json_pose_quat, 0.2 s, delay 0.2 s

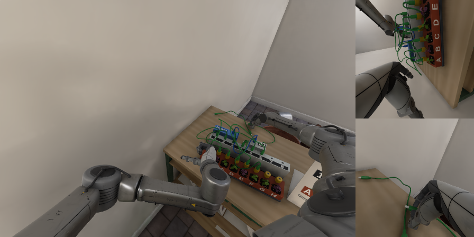R 641 -724 18, 25 29 -92, 79 -61 2, 0, tips 18 39 121, 19 62 123, 7 48 68, -11 46 60. L 477 -225 163, 80 37 -48, -39 92 5, 73, tips 9 10 133, 16 -112 134, 7 -47 80, -11 -43 71. Base. Head -19 42. Camera 135 -32 715, 70 -24 -67, -32 -95 0
{"right": {"position": [0.641, -0.724, 0.018], "rotation": [0.076, -0.879, -0.436, -0.179], "gripper": 0.000, "thumb": [0.018, 0.039, 0.121], "index": [0.019, 0.062, 0.123], "middle": [0.007, 0.048, 0.068], "ring": [-0.011, 0.046, 0.060]}, "left": {"position": [0.477, -0.225, 0.163], "rotation": [0.496, -0.161, 0.844, 0.123], "gripper": 0.073, "thumb": [0.009, 0.010, 0.133], "index": [0.016, -0.112, 0.134], "middle": [0.007, -0.047, 0.080], "ring": [-0.011, -0.043, 0.071]}, "base": [0.000, 0.000, 0.000], "head": [-0.328, 0.732]}

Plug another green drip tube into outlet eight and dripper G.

{"right": {"position": [0.638, -0.727, 0.081], "rotation": [0.044, -0.871, -0.474, -0.125], "thumb": [0.019, 0.058, 0.113], "index": [0.022, 0.045, 0.113]}, "left": {"position": [0.477, -0.224, 0.163], "gripper": 0.074}, "base": [0.000, 0.000, 0.001], "head": [-0.326, 0.732]}
